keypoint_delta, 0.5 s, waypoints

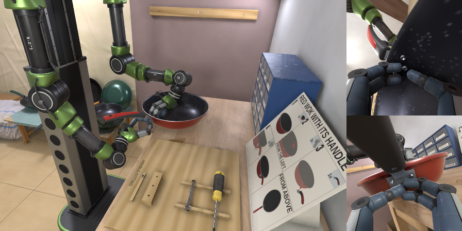R -98 510 859, 79 -34 51, 60 24 -77, 0, tips 0 -7 130, 12 8 131, -12 1 128. L -88 503 857, -65 44 -62, 11 86 49, 8, tips 0 13 130, 12 -12 131, -12 -12 130. Base. Camera 1439, 1 49 87, 100 -2 0

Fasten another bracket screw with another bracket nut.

R500500500t500506496i500488492m500499499 L499501499499494497501508505t500494497i500504498m500504498
